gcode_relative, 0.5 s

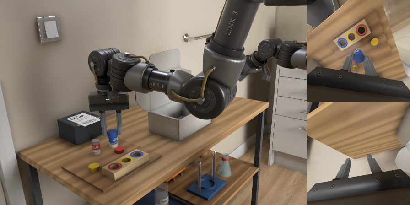R 513 -260 938, 71 0 -71, 0 100 0, 49. L 473 382 909, 0 0 -100, 56 83 0, 31. Base. Camera -248 773 1265, 75 -58 -32, -62 -79 -4

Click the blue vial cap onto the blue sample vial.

T2 G91 G1 X-34.3 Y-39.4 Z-16.8 A0.0 B0.0 C0.0 S0.0
